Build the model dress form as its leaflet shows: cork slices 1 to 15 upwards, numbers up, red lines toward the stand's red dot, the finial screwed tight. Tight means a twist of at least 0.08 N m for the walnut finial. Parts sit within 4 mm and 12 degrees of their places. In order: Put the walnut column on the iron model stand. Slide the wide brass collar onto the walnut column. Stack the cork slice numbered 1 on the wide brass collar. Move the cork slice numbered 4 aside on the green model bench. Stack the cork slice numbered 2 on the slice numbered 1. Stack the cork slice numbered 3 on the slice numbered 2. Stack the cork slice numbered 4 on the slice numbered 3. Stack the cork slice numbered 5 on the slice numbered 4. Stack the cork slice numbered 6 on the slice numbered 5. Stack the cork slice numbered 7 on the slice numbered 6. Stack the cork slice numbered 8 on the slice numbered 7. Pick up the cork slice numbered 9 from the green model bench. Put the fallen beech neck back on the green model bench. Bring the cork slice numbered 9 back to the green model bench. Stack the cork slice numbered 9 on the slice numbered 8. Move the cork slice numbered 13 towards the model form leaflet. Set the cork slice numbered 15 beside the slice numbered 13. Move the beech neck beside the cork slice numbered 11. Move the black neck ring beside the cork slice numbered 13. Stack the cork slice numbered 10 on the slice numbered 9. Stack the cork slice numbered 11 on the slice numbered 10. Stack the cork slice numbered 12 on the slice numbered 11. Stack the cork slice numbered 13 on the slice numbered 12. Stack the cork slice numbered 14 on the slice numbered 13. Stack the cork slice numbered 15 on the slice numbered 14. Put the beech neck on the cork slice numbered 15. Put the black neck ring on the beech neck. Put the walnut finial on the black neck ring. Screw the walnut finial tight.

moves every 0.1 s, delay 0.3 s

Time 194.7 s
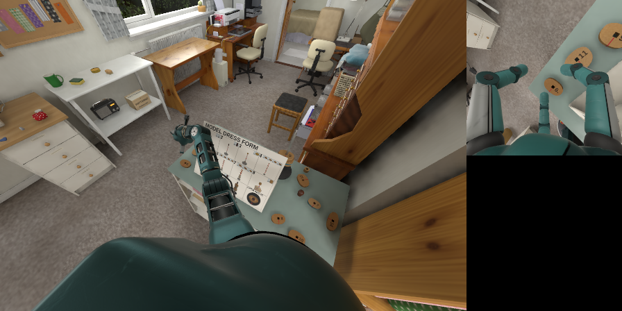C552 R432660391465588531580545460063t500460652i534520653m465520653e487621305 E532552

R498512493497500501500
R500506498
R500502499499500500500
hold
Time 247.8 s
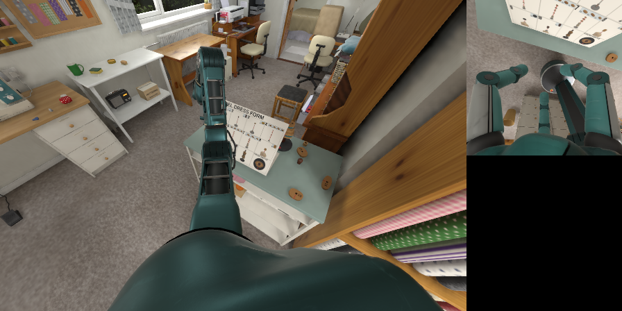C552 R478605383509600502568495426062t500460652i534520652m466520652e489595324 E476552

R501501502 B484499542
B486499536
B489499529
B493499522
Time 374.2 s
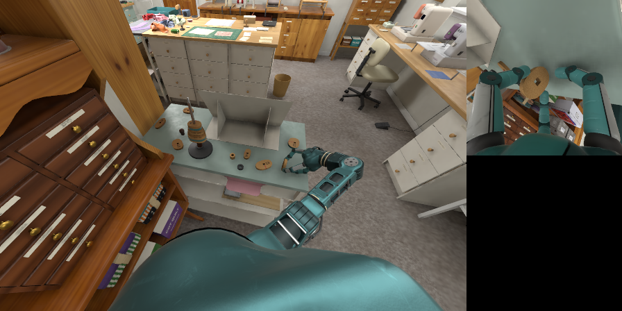C552 R565652351442579521508531405051t500464652i526515651m469518652e547620283 E476552

Ri509505502
Ri510506502m498501500
Ri511506502
R500501500499500498500i512507502
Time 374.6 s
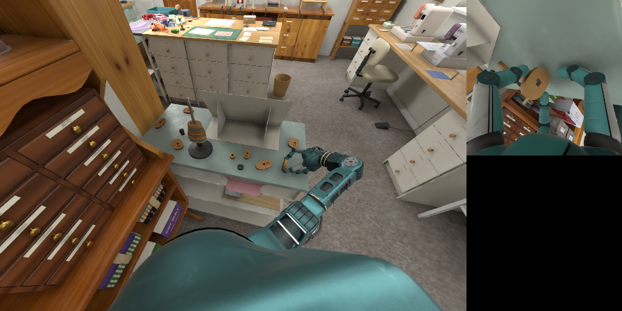C552 R565652351442579521508531405057t500461652i528516651m466519652e547620283 E476552

R500500500497500494500i513507502
R500498500495500489500i513507502
R499497500494500483500i512507502
R497497501492500477500
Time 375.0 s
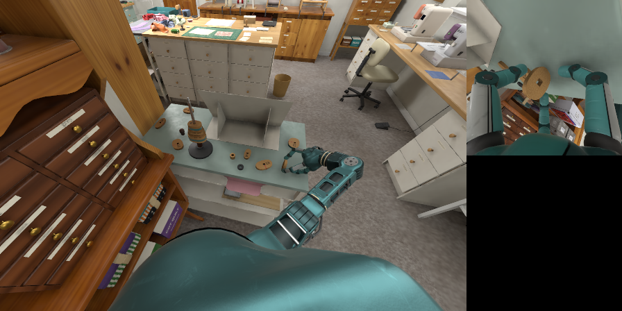C552 R565652352443580521509531405062t500459652i531518651m465520652e547620283 E476552

R496496502490500471500
R495495502488500468500i495497499
R494495502487500466500i492496499
R493496502487500465500
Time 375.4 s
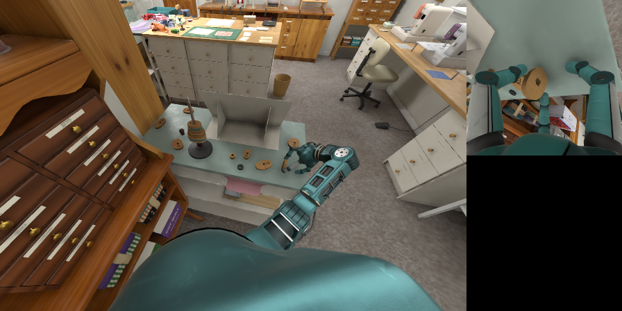C552 R565651351464592513514519403071t500459652i543525653m465520652e542623285 E476552

R493496503488500465500i496498500
R493497503488500466500
R493498502488500467500
R493499502488500468500
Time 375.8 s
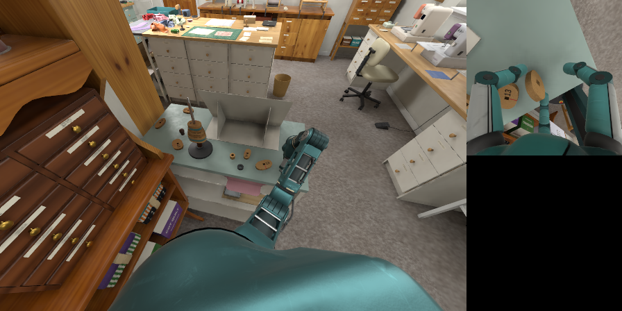C552 R564649352512599496517493402067t500459652i538522653m465520652e529627292 E476552

R493500503489500469500
R494501502490500473500
R495501501492500479500
R497500501494499484500
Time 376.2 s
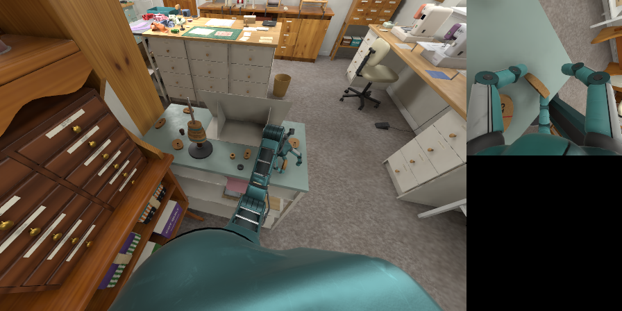C552 R563648352557580480508470405066t500459652i536521653m465520652e513632294 E476552

R498501501496499489500
R499501500498500494500
hold
R500500500
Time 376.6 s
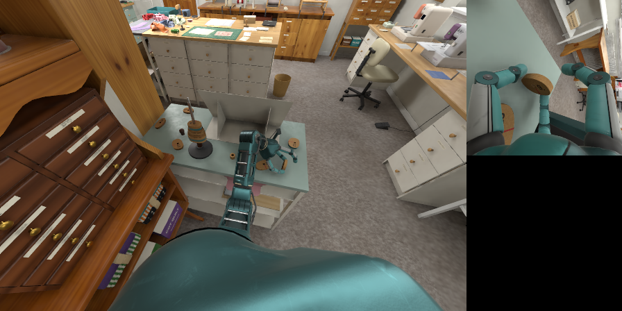C552 R561647353579555472497458409066t500459652i536521653m465520652e504634293 E476552

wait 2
R499500499
Rt500502500i497498500m502499500
R499500499t500508500i492496500m507496500
Rt500505500i496498500m504498500
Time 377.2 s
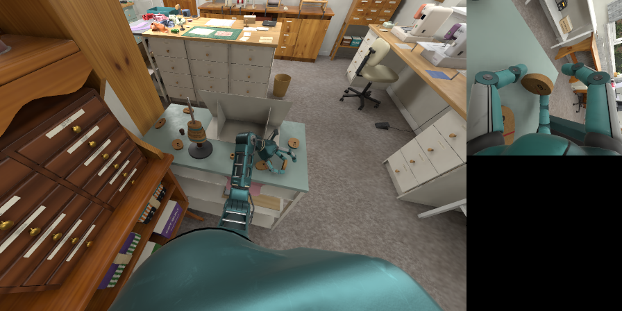C552 R561647353582550471494457410066t500459652i536521653m465520652e503635293 E476552

Rt500504500i495497499m506497499
Rt500504499i494497498m506496498
Rt500505499
Ri496498499
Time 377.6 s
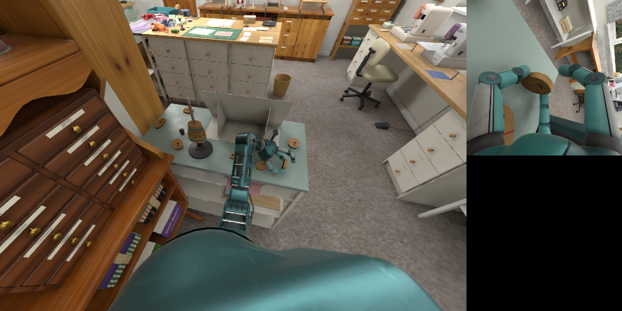C552 R561647352582550471494457410055t500464652i531518653m469518653e503635293 E476552

R500497500501500502500t500505499m505497499
R501495499502500506500
R504495498504500512500
R507498498506500517500
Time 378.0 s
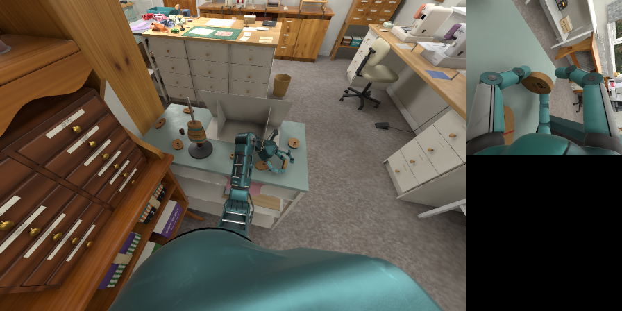C552 R561647352582550471494457410049t500465652i526515651m470517652e503635293 E476552

R508500498507500521500
R509501497508500523500
R509501497509500524500
R508503497509500525500
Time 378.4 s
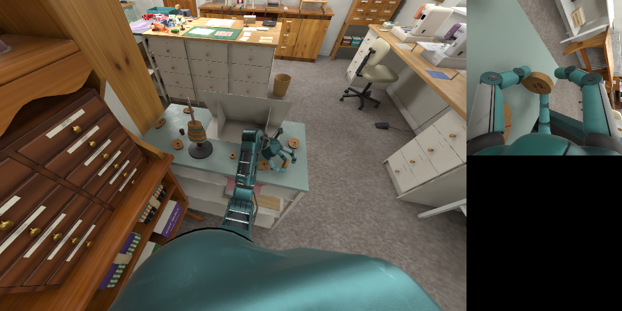C552 R562646352573564474501461408048t500466652i525514651m470517652e507634294 E476552

R508504497509500525500
R508505497509500525500
R507505497508500524500
R506506498508500522500
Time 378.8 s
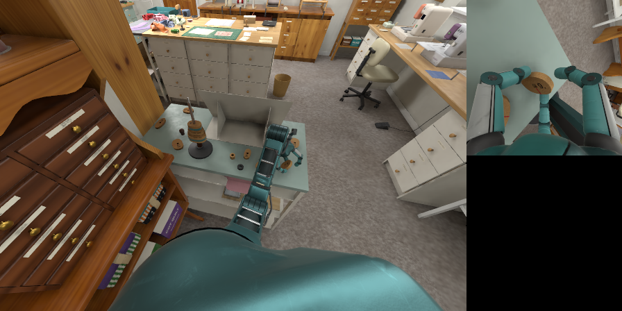C552 R565648351546587484512476404048t500466652i525514651m470517652e518631294 E476552

R504508498507500519500
R503508499505500515500
R502508499503500509500
R501507499
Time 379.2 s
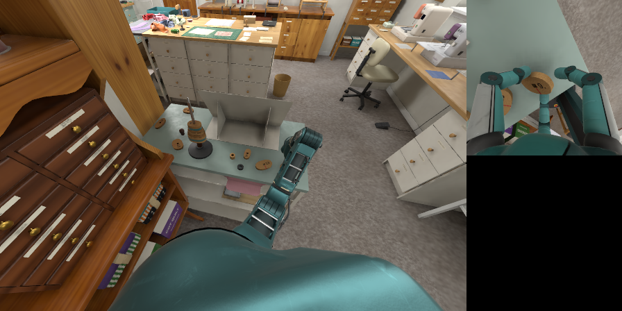C552 R567650350513599495518493402048t500466652i525514651m470517652e530628291 E476552

R501506500
R501505500500500498500
R501505500499500497500
R500505500499500497500
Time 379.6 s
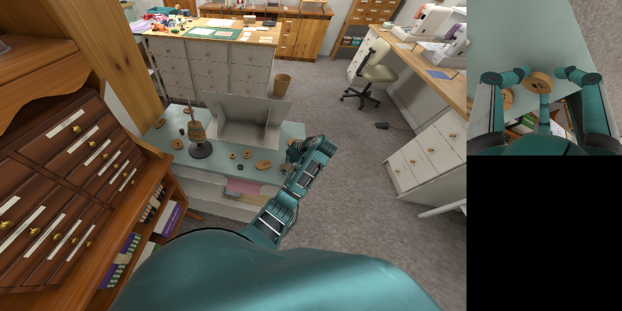C552 R567654350498600500518501402048t500466652i525514651m470517652e533627288 E476552

hold
Rt500503499m504497499
Rt500501500m501499500
Rt500499500m499500500
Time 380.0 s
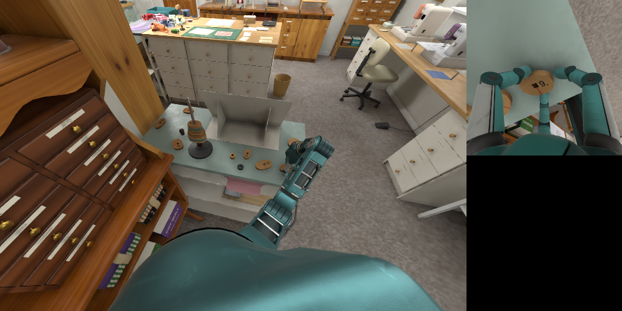C552 R568656350501600500518499402048t500466652i525514651m470517652e532628288 E476552

Rt500499500i501501500m499501500
Rt500498500i502501500m498501500
Rt500498500i503502500m498501500
Rt500495500i507504501m495503500
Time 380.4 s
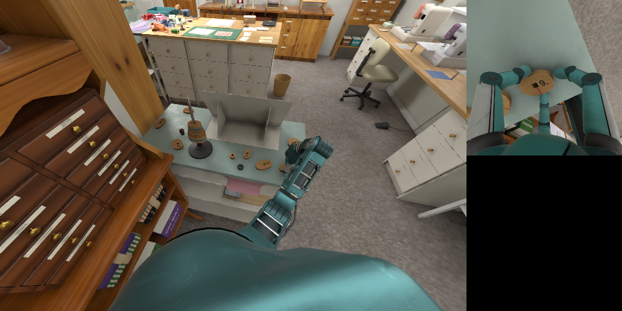C552 R568656350502600500518499402049t500465652i525514651m469518652e532628288 E476552

Ri508505501
Ri507504501
Rm498501500
hold
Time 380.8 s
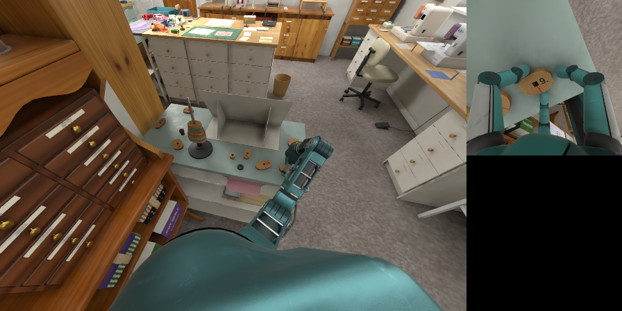C552 R568656350502600499518499402056t500461652i528516651m467519652e532628288 E476552

R500497500
R500493500
R500489500i501501500m501500500
R500486500
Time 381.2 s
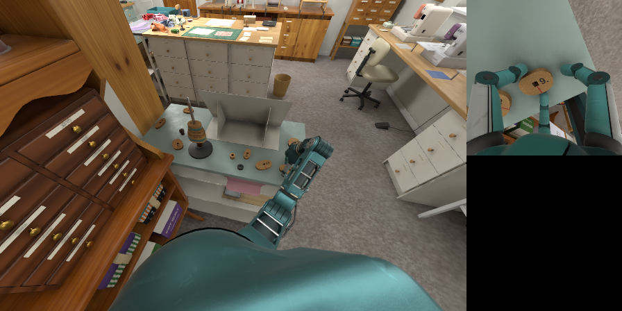C552 R568656350502600499518499402065t500459652i535520652m464521652e532628288 E476552

R500483500
R500483500
R500486500
R500489499
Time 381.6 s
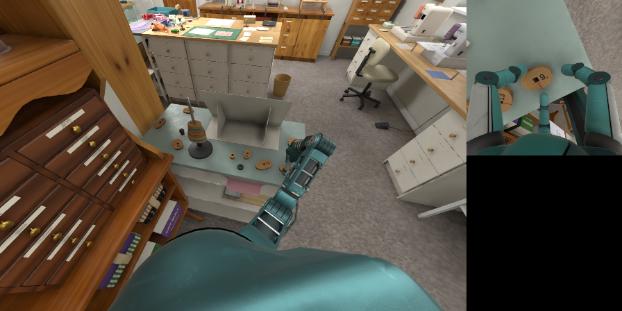C552 R568652350502600500518499402066t500459652i535520652m464521652e533627289 E476552

R500493500
R500496500
hold
hold
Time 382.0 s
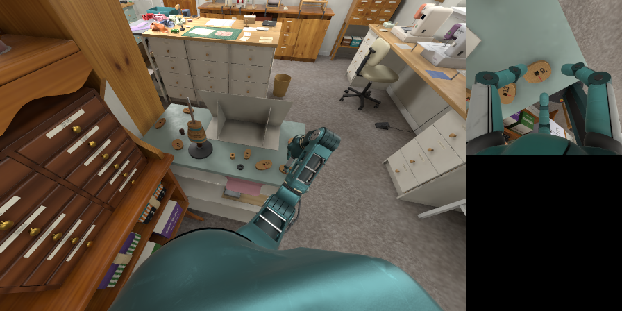C552 R568646350502600500518499402066t500459652i536521652m464521652e535625291 E476552

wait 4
R500498500
R500493500e500494500
R500486500e500486500
R500480500e500480500
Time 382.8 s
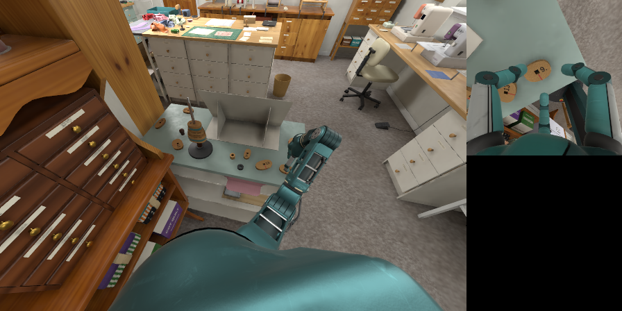C552 R568645350502600500518499402066t500459652i536521652m464521652e535624291 E476552

R500475500e501477501
R500474500e501477502
R500477500e501478501
R499480500e500480500
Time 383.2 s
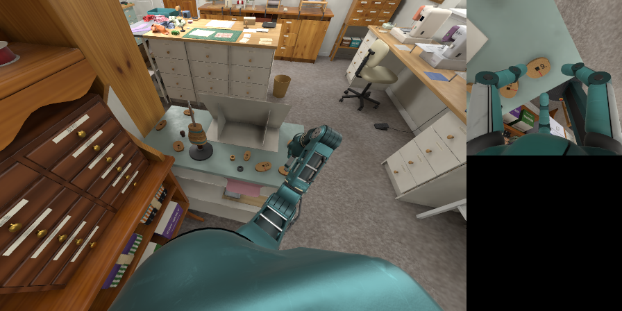C552 R568644350502600500518499402066t500459652i536521652m464521652e535624291 E476552

R499480500e500480500
R500480500e500480500
R500480500e500480500
R500482500e500481499
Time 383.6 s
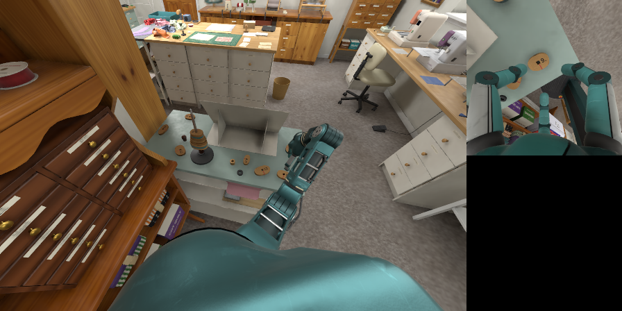C552 R568643350502600500518499402066t500459652i536521652m464521652e536623292 E476552

R500481500e500480500
R500480499e500480500
R500481500e500480499
R500486500e498482498
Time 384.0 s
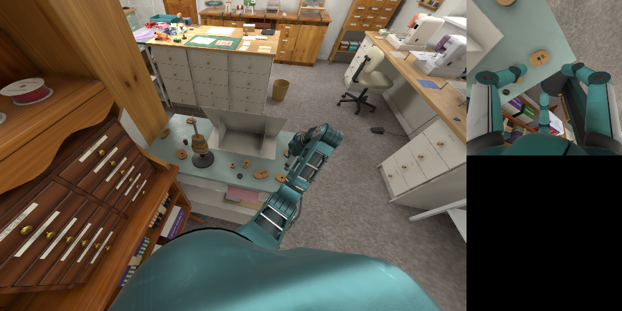C552 R568643350502600500518499402066t500459652i536521652m464521652e535623292 E476552

hold
hold
hold
R500498500
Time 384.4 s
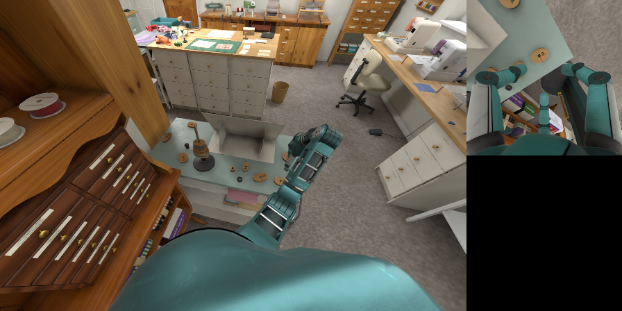C552 R568644350502600500518499402066t500459652i536521652m464521652e535624291 E476552

hold
Rt500498500i502501500m499501500
R502504499498496498500t500492500i507504500m494504500
R504509498495491494500t500489500i509505500m491505500
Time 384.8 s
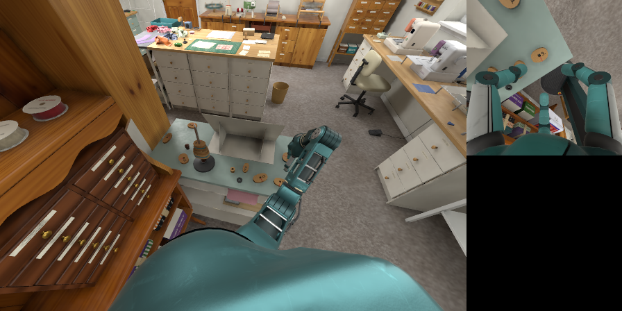C552 R568645350502600499518499402066t500459652i536521652m464521652e535624291 E476552

R506515497491484491500t500492500
R508520496488479488500
R510521496487475487500
R510519496488474488500
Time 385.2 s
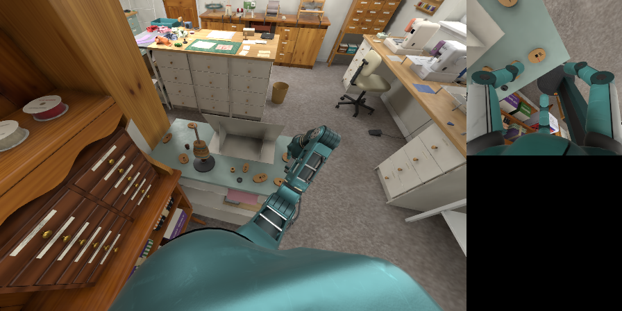C552 R569646349506600496524495403079t500451653i541524652m459524652e535624292 E476552

R510516498489473489500
R510515498490472490500
R510514500491472490500
R510513501491472491500
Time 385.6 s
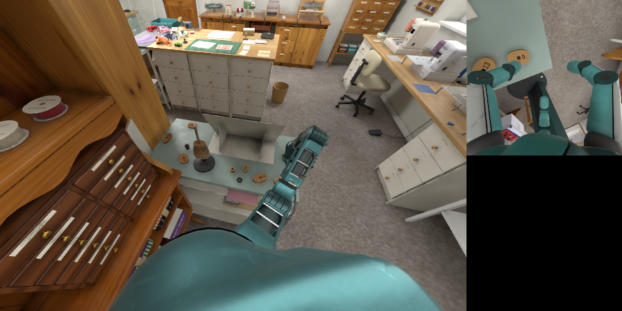C552 R573655347527595484553472420087t500448652i545526652m455526652e532624294 E476552

R510512503492471492500
R510511504493471492500
R509510504493470492500
R508509505493470493500
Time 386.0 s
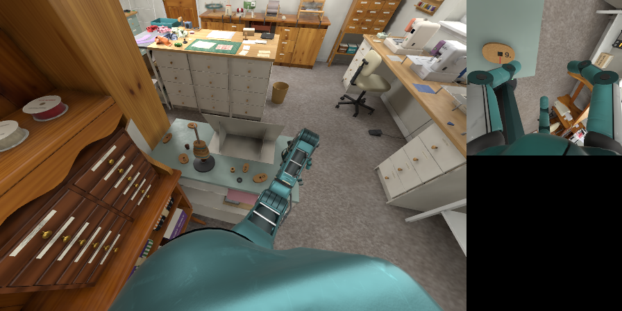C552 R578661347546588486574453452087t500448652i545526652m455526652e530624295 E476552

R507509505493470494500
R506508506494470494500
R505507506494470495500
R504506506494470495500
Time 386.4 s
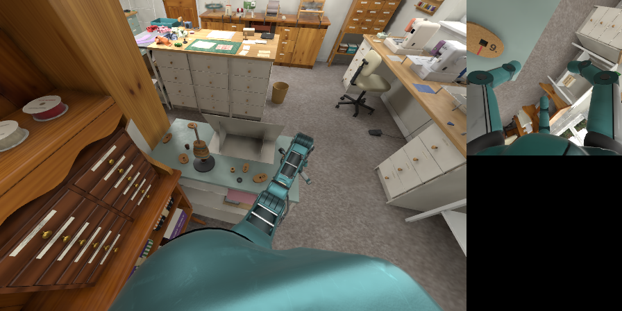C552 R583665349559581501581442493087t500448652i545526652m455526652e528626294 E476552

R501506505493470495500
R499506505493470495500
R498505505493470496500
R497505504492470497500
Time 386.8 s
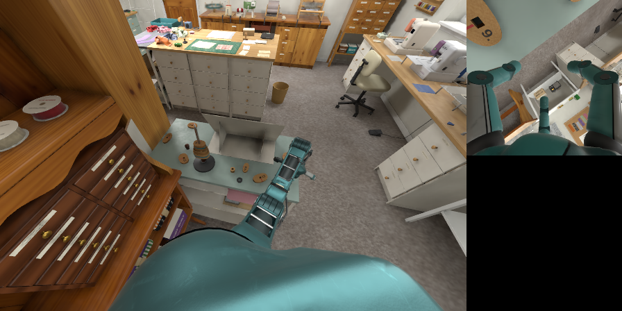C552 R585668352560577521570437533087t500448652i545526652m455526652e528628292 E476552

R495505503491470497500
R493505502491471497500
R491504501490471497500
R490503501489471497500
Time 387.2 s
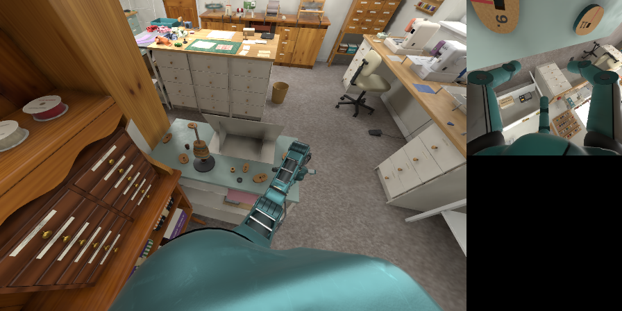C552 R584671355551577538544439566087t500448652i545526652m455526652e527629291 E476552

R489503500488471498500
R488504499487472499500
R487503499486472499500
R486502499485473499500
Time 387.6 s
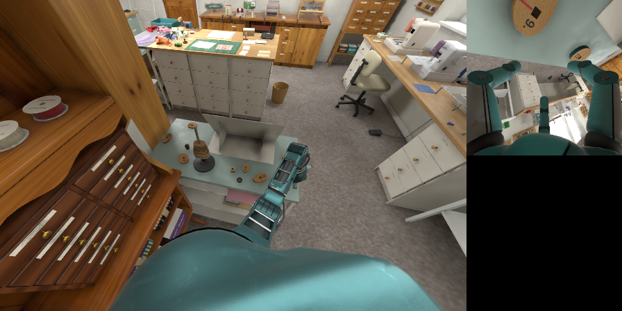C552 R580673356536581545508449586087t500448652i545526652m455526652e526630290 E476552

R484501500484473499500
R482500500484474500500
R483500502485478500500
R486500503488484500500
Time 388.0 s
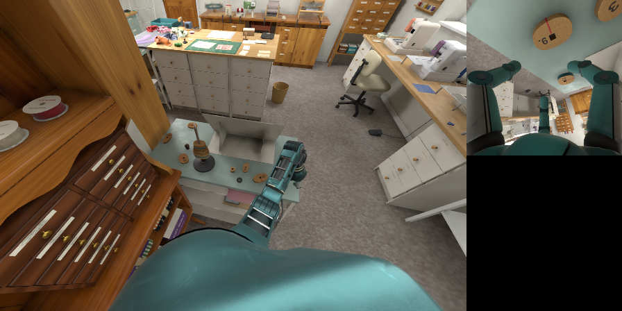C552 R575674355519590539470467590087t500448652i545526652m455526652e525629293 E476552

R489501503492489500500
R493501502495494500500
R496501501497497500500
R499501500
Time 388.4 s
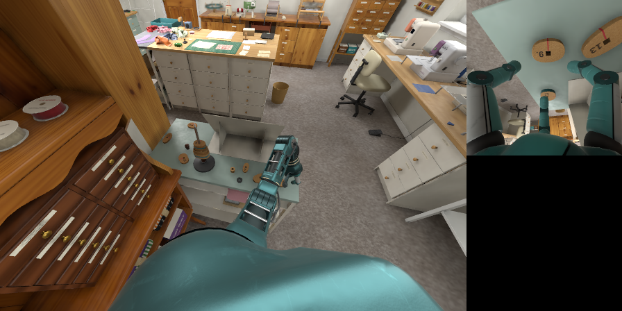C552 R567675355509597524442486580087t500448652i545526652m455526652e522626297 E476552

hold
hold
hold
R500509502
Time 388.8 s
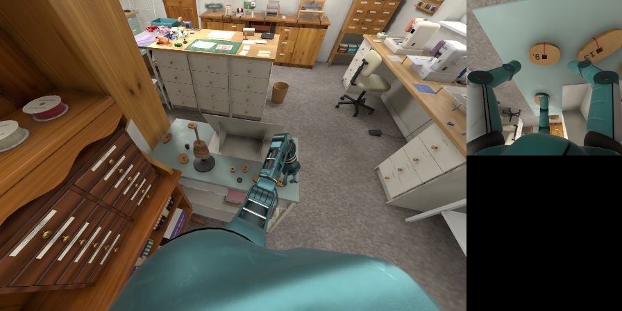C552 R565675356508598519437490577087t500448652i545526652m455526652e522625299 E476552

R500518503
R500521503
R501519503
R501515502
R500510501
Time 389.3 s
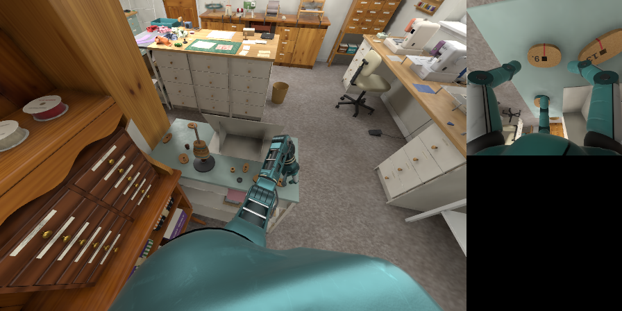C552 R566679356508598519437490577087t500448652i545526652m455526652e522625299 E476552

R500506501
R500504501
R500502500
hold
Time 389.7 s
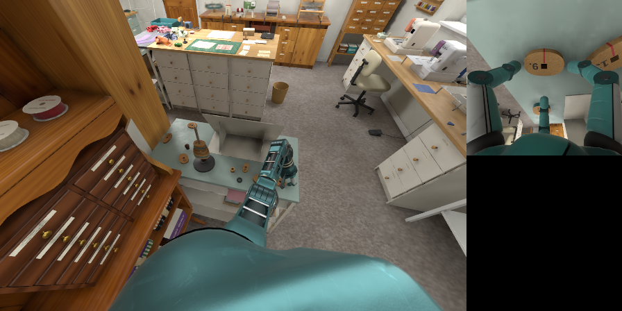C552 R566686357508598519437490577087t500448652i545526652m455526652e522624300 E476552

Rt500503500i497498501m502499500
Rt500508500i493496501m507496500
Rt500501500i498499500m502499500
Rt500505499i493496499m507496499
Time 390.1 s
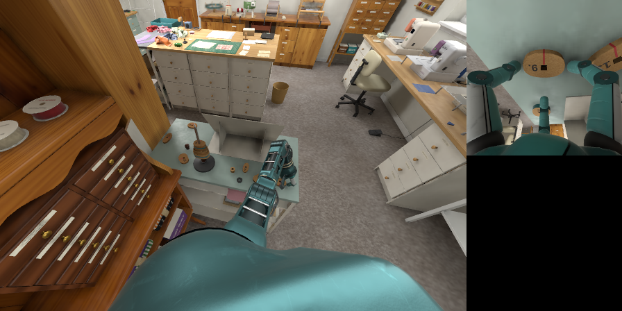C552 R566687357508598519437490577087t500448652i545526652m455526652e522623300 E476552

Rt500506499i491495499m508495499
hold
Rt500507499i493496499m505497499
R500496500i493496499
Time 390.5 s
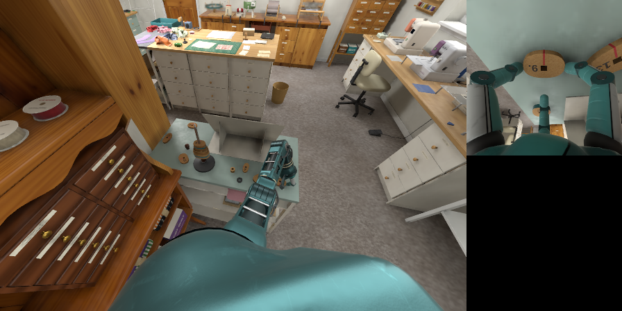C552 R566687357508598519437490577074t500453652i539523652m461522652e522623300 E476552

R500492500m502499500
R500487500
R500483500
R500482500
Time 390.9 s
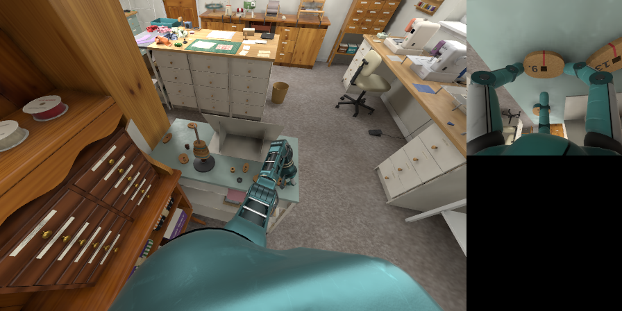C552 R566686357508598519437490577068t500454652i538522652m468519651e522624300 E476552

R500483500
R500487500
R500492500
R500496500
